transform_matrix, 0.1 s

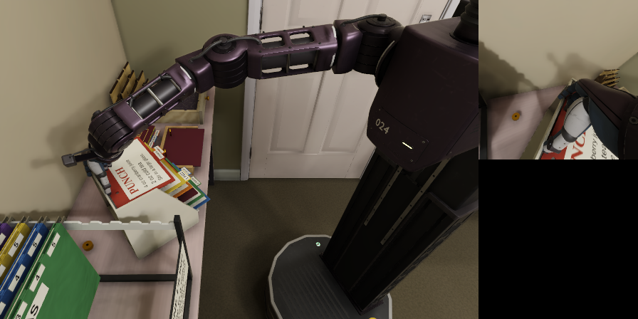R 687 -272 962, 22 14 -97, 29 -95 -7, 55, tips 4 -9 102, 13 80 106, 5 36 63, -9 34 56, -18 33 50. Base. Camera 572 249 1466, -31 -64 -70, -91 41 3
matrix: 0.931 0.294 0.216 0.687 0.269 -0.953 0.140 -0.272 0.247 -0.072 -0.966 0.962; gripper: 0.055; thumb: 0.004 -0.009 0.102; index: 0.013 0.080 0.106; middle: 0.005 0.036 0.063; ring: -0.009 0.034 0.056; little: -0.018 0.033 0.050
base: 0.000 0.000 0.000

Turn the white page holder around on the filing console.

matrix: 0.956 0.101 0.275 0.681 0.080 -0.993 0.087 -0.288 0.282 -0.061 -0.957 0.959; gripper: 0.054; thumb: 0.016 -0.007 0.103; index: 0.007 0.083 0.105; middle: 0.005 0.037 0.062
